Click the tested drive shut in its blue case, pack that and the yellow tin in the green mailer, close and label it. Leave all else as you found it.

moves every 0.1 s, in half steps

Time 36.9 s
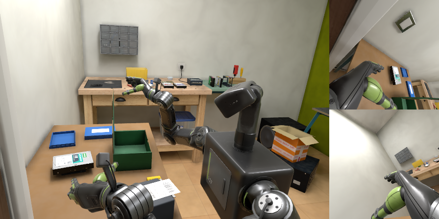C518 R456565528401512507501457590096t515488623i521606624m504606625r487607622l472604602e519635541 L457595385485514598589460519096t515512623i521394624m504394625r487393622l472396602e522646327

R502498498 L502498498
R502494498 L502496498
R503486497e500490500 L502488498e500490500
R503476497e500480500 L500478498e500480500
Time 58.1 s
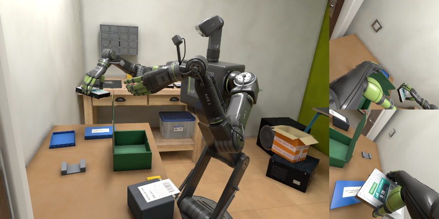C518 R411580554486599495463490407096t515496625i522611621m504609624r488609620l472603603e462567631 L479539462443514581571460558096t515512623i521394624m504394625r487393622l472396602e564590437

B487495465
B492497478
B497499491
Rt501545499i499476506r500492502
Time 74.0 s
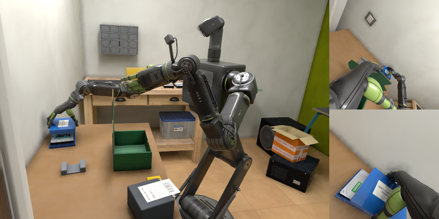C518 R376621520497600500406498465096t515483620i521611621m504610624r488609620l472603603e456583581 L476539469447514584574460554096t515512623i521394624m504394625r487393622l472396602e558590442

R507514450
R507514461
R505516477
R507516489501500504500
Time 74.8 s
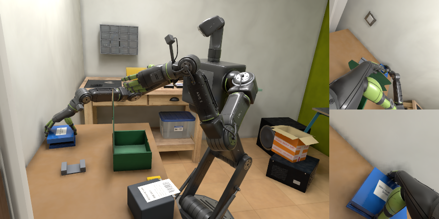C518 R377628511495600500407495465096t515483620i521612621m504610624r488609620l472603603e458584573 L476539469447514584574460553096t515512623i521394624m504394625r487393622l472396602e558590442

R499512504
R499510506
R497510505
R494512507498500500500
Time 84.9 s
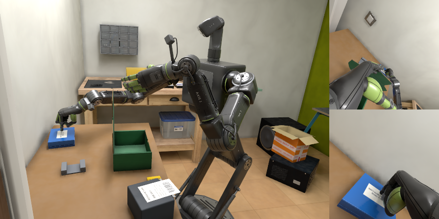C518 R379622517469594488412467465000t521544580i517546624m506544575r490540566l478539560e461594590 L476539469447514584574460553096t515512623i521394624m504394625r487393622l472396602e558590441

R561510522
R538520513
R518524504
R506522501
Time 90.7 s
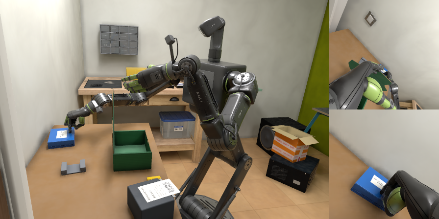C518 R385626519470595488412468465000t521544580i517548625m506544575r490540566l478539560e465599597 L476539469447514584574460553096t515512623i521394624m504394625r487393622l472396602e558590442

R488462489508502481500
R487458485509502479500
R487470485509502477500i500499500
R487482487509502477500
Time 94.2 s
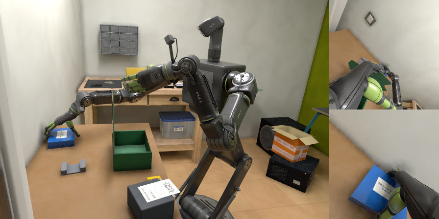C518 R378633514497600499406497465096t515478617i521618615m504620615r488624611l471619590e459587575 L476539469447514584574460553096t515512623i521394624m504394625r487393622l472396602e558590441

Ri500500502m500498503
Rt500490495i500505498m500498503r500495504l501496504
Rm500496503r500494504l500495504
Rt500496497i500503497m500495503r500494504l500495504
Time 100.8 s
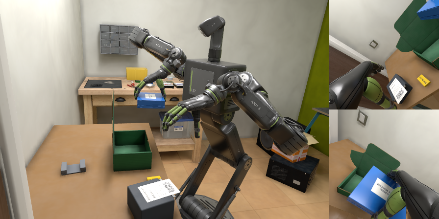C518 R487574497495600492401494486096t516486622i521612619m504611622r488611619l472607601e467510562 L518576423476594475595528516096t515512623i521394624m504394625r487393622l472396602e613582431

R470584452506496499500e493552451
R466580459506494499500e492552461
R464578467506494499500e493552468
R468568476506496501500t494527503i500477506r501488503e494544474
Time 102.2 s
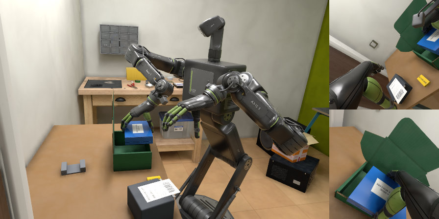C518 R476605484496600500402497480096t515486622i521612620m504611622r488611619l472607601e465529549 L518576424476594475595528516096t515512623i521394624m504394625r487393622l472396602e613582431

hold
L501496506
R499494504
hold
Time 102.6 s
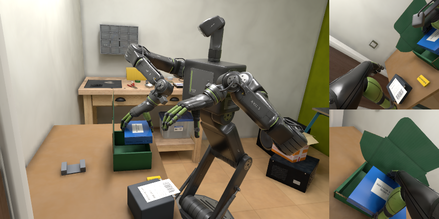C518 R475605484496600500402496480096t515486622i521612620m504611622r488611619l472607601e464529550 L518576424476594475595528516096t515512623i521394624m504394625r487393622l472396602e612582431

Rr500487504
hold
R488502497498498500500
R473514492496496499500t498527504i499477506r501486504
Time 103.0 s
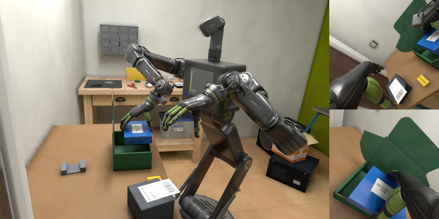C518 R474606483497600499402497480096t515486622i521612620m504611622r488611620l472607601e464529550 L518576424476594475595528516096t515512623i521394624m504394625r487393622l472396602e612582431

R469528493496496499500
R479534495496498499500
R488538499e497524493
R496538501e500524490
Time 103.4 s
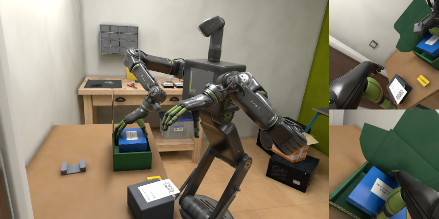C518 R469614482497600497403497478096t516485621i521612620m504610623r488610620l472607601e462535550 L518576424476594475595528516096t515512623i521394624m504394625r487393622l472396602e612582431

R500540502e495538495
R501538504e492550498
R501538504500500500500
R501538504t496528504m501489501
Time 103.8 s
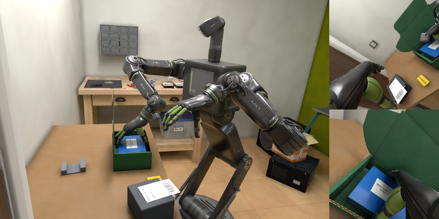C518 R469625482497600497403497478096t516485621i521611620m504610623r488609620l472607601e461544549 L518576424476594475595528516096t515512623i521394624m504394625r487393622l472396602e612582431

R500530502
R502522502e498530500 L502496502
R502508502e498520502
hold
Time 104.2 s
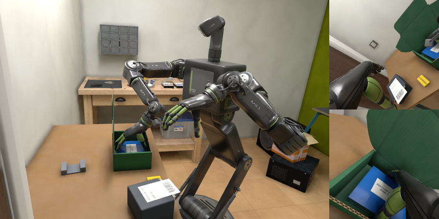C518 R469630482497600497403496478096t516485621i521611620m504610623r488610620l472607601e461549549 L518576424476594475595528516096t515512623i521394624m504394625r487393622l472396602e612582431

hold
Rt495528503
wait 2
R499500504t497517504i500488504m501493501r500493502
Rt500501500i500498500m500499500r500499500
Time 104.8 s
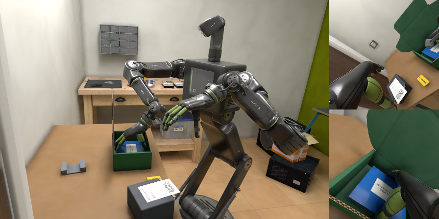C518 R469630482497600497403496478096t516485621i521612620m504611622r488610620l472607601e461550549 L518576424476594475595528516096t515512623i521394624m504394625r487393622l472396602e612582431

R499498504t500498499i500501499m500502499r500502499l500502499
R500496502t500498499i500501499l500502498
Rm500501499
R500492502l500503498 L497498503500502500500t500495501i500505501m500506500r500506500l500504502
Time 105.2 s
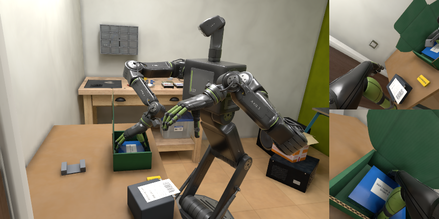C518 R469631482497600497403496478096t517483621i521614618m504612622r488612619l472606601e461550549 L518576424476594475595528516096t515512623i521394624m504394625r487393622l472396602e612582431

R500476502l500502498 L485504505498508498500t500489501i500512501m500512500r500512500l500509505
R500454502t499499499l499502498 L470514505497516497500t500487501i500514501m500512500r500512500
R500442502i500499501m500502499 L456526504497526497500t500487500i500511500m500512500r500512500l501506503
R503440505i500496502e498464510 L448538505495532495500t500495501i500501500m500502500r500506500l501505502
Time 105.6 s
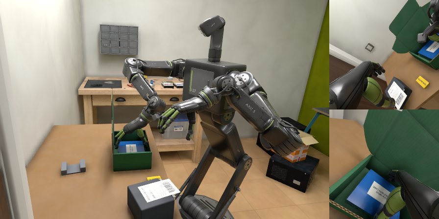C518 R469623482497600497403497478096t516483620i521614619m504611622r488612619l472608599e460545550 L512580424476594477596526504075t515498624i521409626m504407625r488407622l472404607e608584431

R509438504m500503499e503458505 L448542505493534494500t501480500i500509500m500506500r500505500l500506502
R517434506500498500500 L454540506493534494500t500494500i500502500m500502500
R529426515502496500500t500497499i500500501r500502498l501502499 L464534504493530496500t501481498i500510500m500506500l500502501
R538418529502494502500i500502500r500503498l501503498 L472526504494526499500t499508499i500498500m500501500
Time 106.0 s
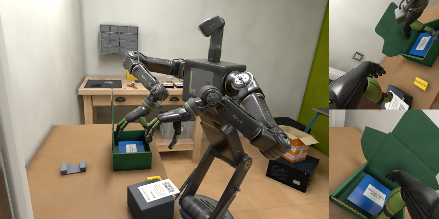C518 R472609483497600497403497477096t516482620i521611621m504614621r488612619l472609598e460536552 L502589424475594478596521479056t516485625i521415626m504412625r488412622l472410609e600588431

R538418548503488505500l500503498 L481518504494520499500
R530426564505482505500i500502499e496444546 L487512505497514497500
R515430577505480505500e491444566 L493506505t500505500
R502434582505478507500
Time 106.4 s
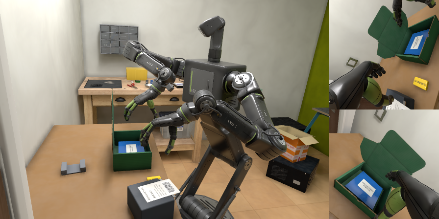C518 R478592495493600499406493465096t516480619i521613620m504614621r488615617l472612596e459524562 L498592424474594479593519468065t515493624i521413626m504413625r488412622l472410609e596589432

R483436582504476509500
R469444581504474509500
R456450578504472509500
R446456576504472509500e494504642
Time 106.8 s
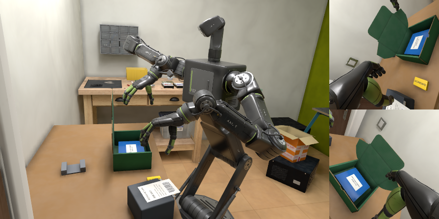C518 R472580512486599500416488448096t516480619i521613620m504614621r488615617l472612596e456519587 L498592424474594479593519469066t515494624i521413626m504413625r488412622l472410609e596589432

R434462573502470511500e505522651
R429470570499470512500e513542649
R423480567499470512500e523558643
R420486564499470512500e534566631
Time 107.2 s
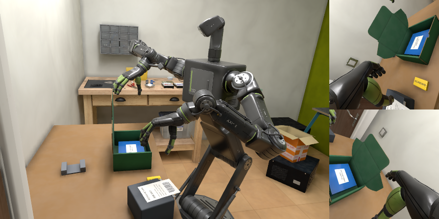C518 R456574527479598496431482430096t516480619i521613620m504614621r488615617l472612596e459527619 L498592425474594479593519469066t515494624i521413626m504413625r488412622l472410609e597589432

R421492558499470512500e540566612
R426500553497472512500e543560590
R434504545497478512500t499500499
R444506537498482510500
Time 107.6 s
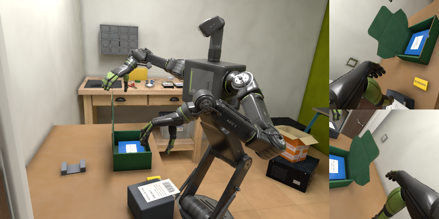C518 R439574538472595489448475418096t516480619i521613620m504614621r488615617l472612596e467540640 L498592425474594479593519469066t515494624i521413626m504413625r488412622l472410609e596589432

R459508528498486508500
R473508520499490506500t500499500
R488504509499494504500
hold
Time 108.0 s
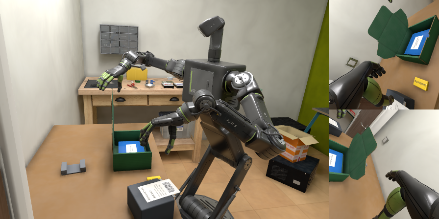C518 R432575542469594486456473415096t515480618i521613620m504614621r488615617l472612596e471545645 L498592425474594479593519469066t515494624i521413626m504413625r488412622l472410609e596589432

hold
hold
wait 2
R506498499 L504498499
hold
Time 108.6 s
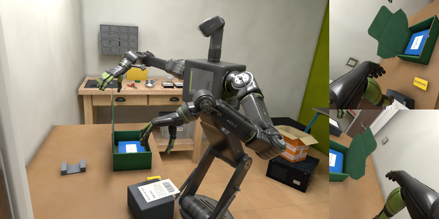C518 R433575542469594486456473415096t515480618i521613620m504614621r488615617l472612596e471545645 L498592425474594479593519469066t515494624i521413626m504413625r488412622l472410609e596589432

hold
hold
B498503496
B492510486
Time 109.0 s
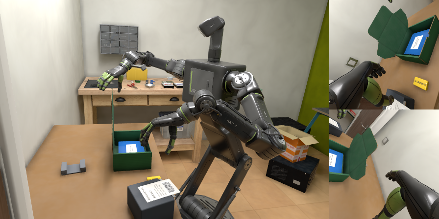C518 R433576542469594486455473415096t515480618i521613620m504614621r488615617l472612596e472545645 L498592425474594479593519468066t515494624i521413626m504413625r488412622l472410609e597589431

B484521471
B477533456
B471542445
B467547437
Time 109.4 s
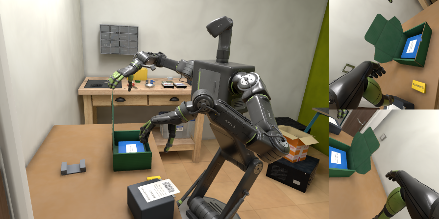C518 R448576554468594490445472421096t515480618i521613620m504614621r488615617l472612596e498545651 L498592429471594482588519457066t515494624i521413626m504413625r488412622l472410609e598588423

B465550433
B466550433
B468547438
B472541445
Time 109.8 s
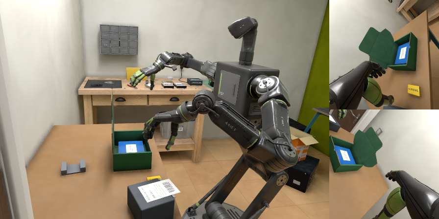C518 R475575568466594496431472433096t515480618i521613620m504614621r488615617l472612596e543545653 L500592436468594488578519441066t515494624i521413626m504413625r488412622l472410609e595589411

R498500500 B478532456
B485522469
B492510485
hold
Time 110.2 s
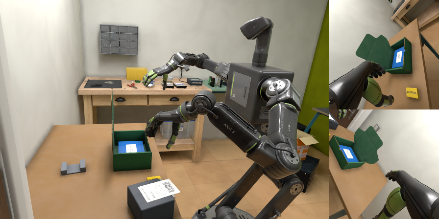C518 R490575572465594500425472440096t515480618i521613620m504614621r488615617l472612596e565545651 L501592438467594492572519433066t515494624i521413626m504413625r488412622l472410609e592589405

hold
hold
hold
L508498494500500502500
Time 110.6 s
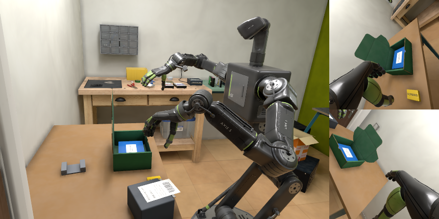C518 R488576574466594500425473440096t515480618i521613620m504614621r488615617l472612596e565545651 L500592439468594491572519433066t515494624i521413626m504413625r488412622l472410609e593589405

hold
hold
L500498502
hold
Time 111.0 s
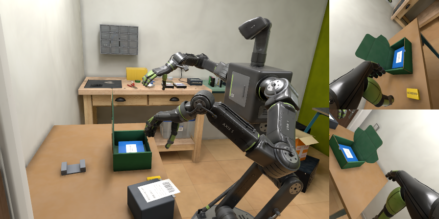C518 R489575573466594500425473440096t515480618i521613620m504614621r488615617l472612596e565545651 L500592439467594491572519433066t515494624i521413626m504413625r488412622l472410609e593589405

hold
L500504502498504500500
L497512505498512500500
L494520507494520499500
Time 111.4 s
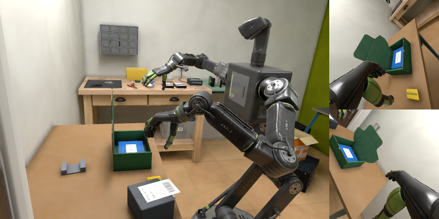C518 R489575573466594500425473440096t515480618i521613620m504614621r488615617l472612596e565545651 L500594439467594492569518430066t515494624i521413626m504413625r488412622l472410609e592589406

L490526506492526498500
L494532501490530498500
L501536494488532497500
L506540493488532497500
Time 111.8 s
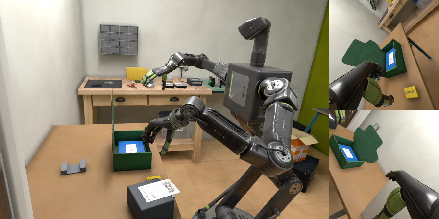C518 R488576573466594500425473440096t515480618i521613620m504614621r488615617l472612596e565545651 L498601440467594492553511416066t515494624i521413626m504413625r488412622l472410609e590589407

L503542495489530495500
L501544496491526496500
L500542498493522496500
L500536500495516497500
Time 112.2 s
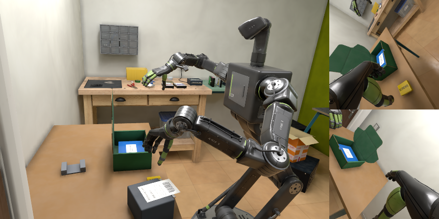C518 R488575573466594500425473440096t515480618i521613620m504614621r488615617l472612596e565545651 L498611439469595491535503406066t515494624i521413626m504413625r488412622l472410609e587591409

L500528500494512499500
L502516500496508499500
L504506501
hold
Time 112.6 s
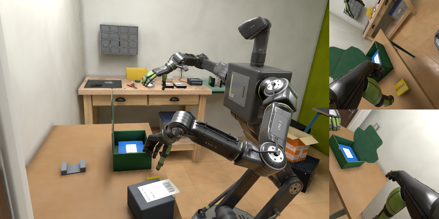C518 R488575573466594500425473440096t515480618i521613620m504614621r488615617l472612596e565545651 L498615439469595491529500404066t515494624i521413626m504413625r488412622l472410609e586591410

L502498498
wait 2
L501516494
L503534488500502500500
L503548488
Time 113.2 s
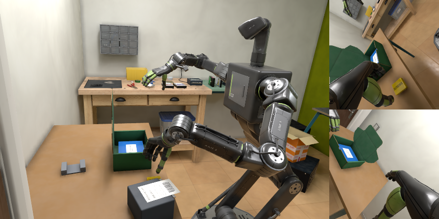C518 R488575573466594500425473440096t515480618i521613620m504614621r488615617l472612596e565545651 L498619438469595491529500404066t515494624i521413626m504412625r488412622l472410609e587592410

L502550490500502502500
L503550495
L502544498
L502534500
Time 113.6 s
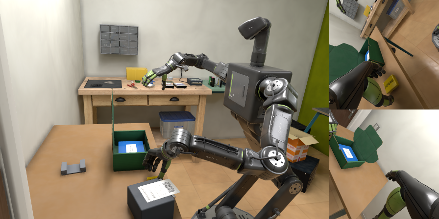C518 R488575573466594500425473440096t515480618i521613620m504614621r488615617l472612596e565545651 L498630436469595491528500404066t515494624i521413626m504412625r488412622l472410609e589596411

L502524500
L502512498
hold
hold
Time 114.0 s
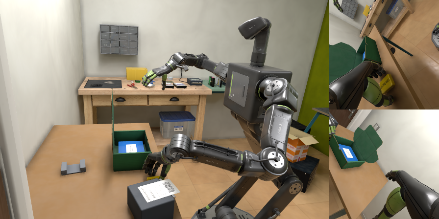C518 R489575573466594500425473440096t515480618i521613620m504614621r488615617l472612596e565545651 L498633436468594491528500404066t515494624i521412626m504412625r488412622l472410609e590597412

Lt500494500i500504500m500505500r500505500l500504500
hold
Lm500505500r500505500l500504500
Lt500496500i500504500m500505500r500505500l500504500
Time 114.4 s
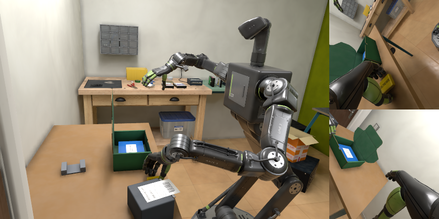C518 R488575573466594500425473440096t515480618i521613620m504614621r488615617l472612596e565545651 L498633436469595491528500404057t515488624i521414626m504418625r488417622l473415609e590597412

Lt500496500i500504500m500505500r500505500l500505500
Lt500496500i500504500m500505500r500505500l500504500
Lt500496500i500504500m500505500r500505500l500504500
Lt500496500i500505500m500505500r500505500l500504500
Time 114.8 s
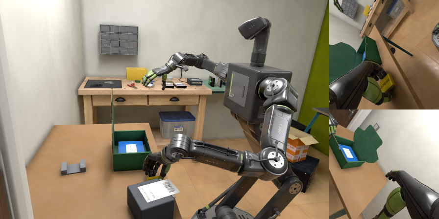C518 R488575573466594500425473440096t515480618i521613620m504614621r488615617l472612596e565545651 L498633436468594491528500404047t515484624i521417626m504424625r488424622l473421609e590597412

Lt500496500m500505500r500505500l500504500
Lt500496500i500505500m500505500r500505500l500504500
Lt500496500i500505500m500505500r500505500l500504500
Lt500496500i501505500m500505500r500505500l500505500
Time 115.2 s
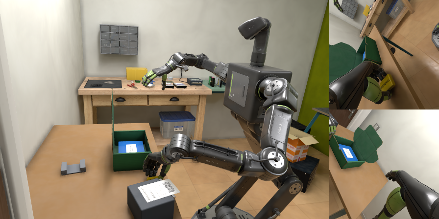C518 R488575573466594500425473440096t515480618i521613620m504614621r488615617l472612596e565545651 L498633436468594491528500404039t515480624i520422626m504429626r488430622l473426609e590597412

Lt500501500i501505500m500500499r500505500l500505500
Li500506500r500505500l500505500
Li500506500r500505500l500505500
Li500506500r500505500l500505500
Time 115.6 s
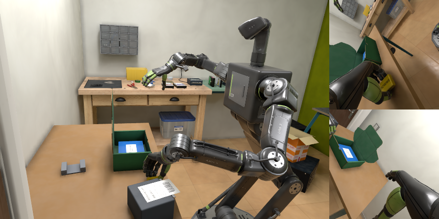C518 R488575573466594500425473440096t515480618i521613620m504614621r488615617l472612596e565545651 L498633436468594491528500404038t515481624i521426626m504429625r488436622l472433609e590597412

Li500506500m500499501r500505500l500505500
Li500507500r500506500l500505500
Li500507499r500500499l500505500
Li500508499l500505500
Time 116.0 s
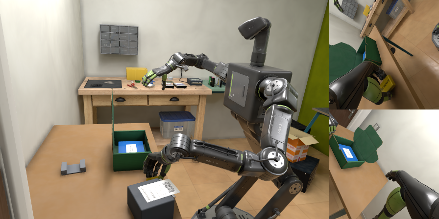C518 R488575573466594500425473440096t515480618i521613620m504614621r488615617l472612596e565545651 L498633436468594491528500404038t515483625i521431626m504428626r488439621l472439609e590597412

Lt500494499i500503499m500502499r500496500l500496500
Lt501488498i500505499m500503499
Lt501484497i500506498m500504499r500499500
Lt501486498i500508498
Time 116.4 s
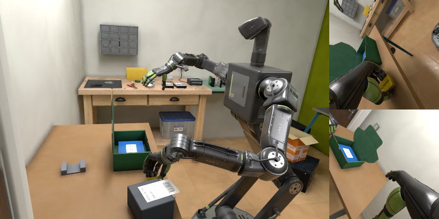C518 R488575573466594500425473440096t515480618i521613620m504614621r488615617l472612596e565545651 L498633436468594491528500404034t515480624i521431626m504431625r487437622l472434609e590597412

Li500509498r500502499
Lt502488498r500501500l500501500
Lm500502499
L502488500
L502476500
